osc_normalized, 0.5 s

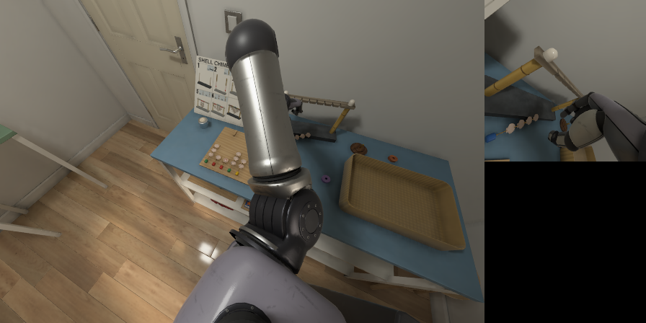R 219 -635 994, -28 -18 -94, -33 -90 27, 17, tips 13 19 105, 13 60 106, 6 37 62, -8 34 55. Base. Head -55 58. Camera 90 -59 1491, 30 -43 -85, -82 -57 0

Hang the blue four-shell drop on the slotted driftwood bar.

[0.184, 0.074, -0.216, 0.058, 0.247, 0.485, 0.58, 0.000, 0.000, 0.000, 0.000, 0.000, 0.000, 0.000, 0.000, 0.000, 0.000, 0.000, 0.000, 0.000, 0.000, 0.000, 0.000, 0.000]
